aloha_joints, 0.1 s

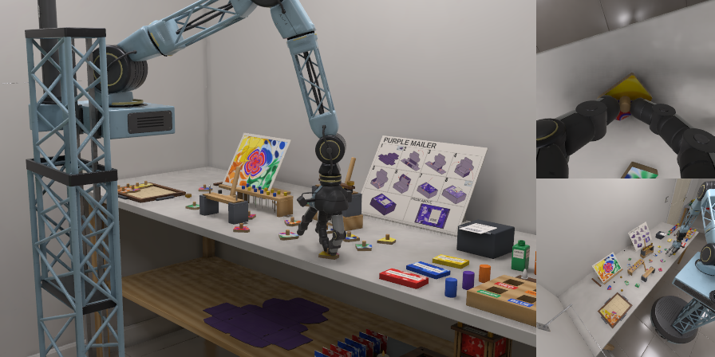R joints 52 59 1 105 -4 16 -123, 451 -477 33, 0 0 -100, 26 97 0, 9, tips 0 -18 176, 30 125 157, 0 14 179, -30 125 157. Torso joints 680. Camera -823 -1824 583, 61 77 -19, 79 -62 0
[0.907, 1.028, 0.025, 1.839, -0.067, 0.274, -2.142, 0.06, 0.000, -0.018, 0.176, 0.030, 0.125, 0.157, 0.000, 0.014, 0.179, -0.030, 0.125, 0.157, 0.680]

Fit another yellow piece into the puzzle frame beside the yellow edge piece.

[0.908, 1.015, 0.027, 1.849, -0.067, 0.277, -2.141, 0.00, 0.000, -0.016, 0.174, 0.030, 0.122, 0.159, 0.000, 0.007, 0.176, -0.030, 0.122, 0.160, 0.681]
